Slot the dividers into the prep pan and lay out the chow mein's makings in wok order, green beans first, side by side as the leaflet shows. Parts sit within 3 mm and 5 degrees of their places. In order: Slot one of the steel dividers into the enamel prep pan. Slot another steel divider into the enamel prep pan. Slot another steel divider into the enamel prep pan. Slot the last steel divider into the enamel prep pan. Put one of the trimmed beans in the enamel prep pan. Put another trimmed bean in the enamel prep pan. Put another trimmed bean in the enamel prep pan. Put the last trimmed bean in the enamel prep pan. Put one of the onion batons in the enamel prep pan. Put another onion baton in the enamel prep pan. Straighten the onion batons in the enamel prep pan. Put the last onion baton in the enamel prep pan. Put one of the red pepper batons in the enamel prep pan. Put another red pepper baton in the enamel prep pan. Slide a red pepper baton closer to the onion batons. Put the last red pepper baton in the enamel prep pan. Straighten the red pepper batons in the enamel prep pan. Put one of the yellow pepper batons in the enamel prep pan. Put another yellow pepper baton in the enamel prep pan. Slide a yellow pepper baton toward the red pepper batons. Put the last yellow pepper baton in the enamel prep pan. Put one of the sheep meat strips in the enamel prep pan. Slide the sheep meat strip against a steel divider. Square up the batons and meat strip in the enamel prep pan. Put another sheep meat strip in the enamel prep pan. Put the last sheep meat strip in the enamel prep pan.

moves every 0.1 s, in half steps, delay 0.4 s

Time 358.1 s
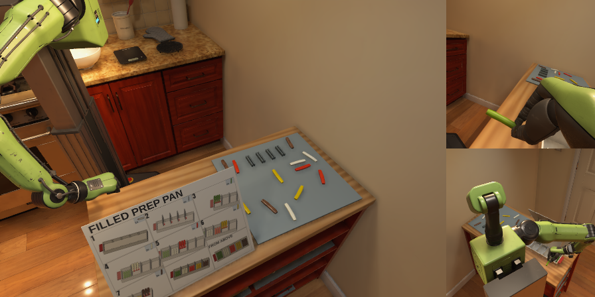C544 R405679388497593536586484548000t516537625i516554626m506544564r490542557e364574374

R521510458474502501500
R518508466480500502500
R513504475484500502500
R508502483490500501500
R503502492494500499500
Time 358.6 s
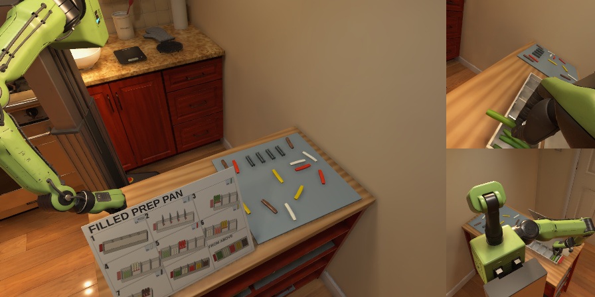C544 R413683369495600506586501551000t516537625i516554626m506544564r490542557e370572373

hold
hold
hold
R500502500500502496500
R500506498501506494500
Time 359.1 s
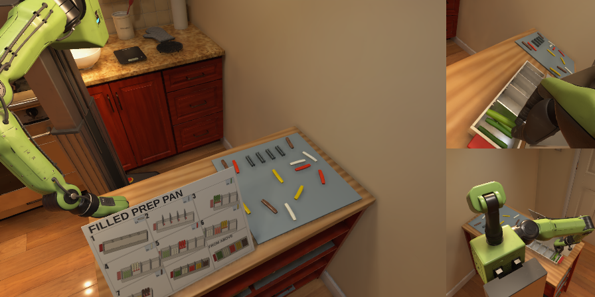C544 R416684364494600495586507551000t516537625i516554626m506544564r490542557e372571372

R500512498499508490500
R500520498496508485500
R498532500488506485500
R498538502481504486500
R500536504481504490500
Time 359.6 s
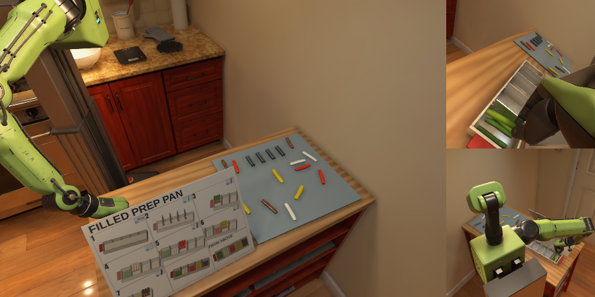C544 R416685363497600495588505548000t516537625i516554626m506544564r490542557e369574374

R500530504485502492500
R500522504489500495500
R500516502492502497500
R500508502496502498500
hold
